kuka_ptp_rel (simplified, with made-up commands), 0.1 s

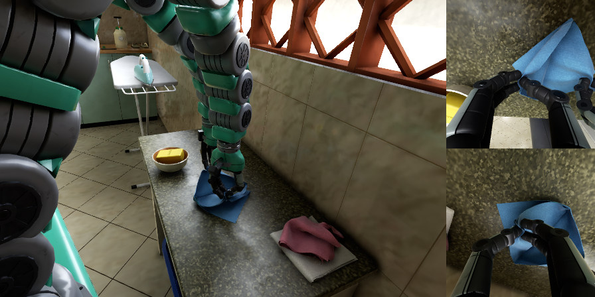R joints -13 10 2 29 -6 12 -94, 524 -113 63, 0 0 -100, -34 94 0, 0, tips 0 -6 143, 12 8 145, -12 7 145. L joints -18 12 -4 24 8 16 89, 570 10 74, 0 0 -100, -31 -95 0, 0, tips 0 6 143, 12 -6 145, -12 -7 145. Camera 130 -509 511, 60 64 -48, 74 -67 4

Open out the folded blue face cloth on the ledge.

R: PTP_REL {A1 0.26, A2 0.07, A3 0.73, A4 -0.11, A5 0.59, A6 0.05, A7 0.77}
R: GRIP(0.3)
L: PTP_REL {A1 0.61, A2 0.05, A3 -0.25, A4 -0.10, A5 1.13, A6 0.19, A7 2.72}
